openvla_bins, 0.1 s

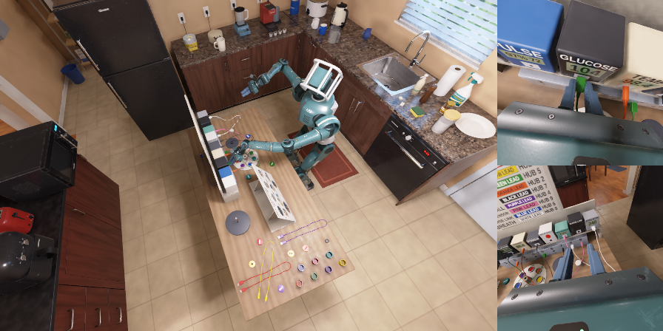R -45 -585 1749, -84 46 28, -26 -80 54, 27. L -139 -21 1656, -56 63 54, -37 -77 52, 17. Base. Camera 1508, -8 -53 -84

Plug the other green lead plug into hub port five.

128 128 128 128 128 128 62 126 129 128 128 128 128 0 128 128 128
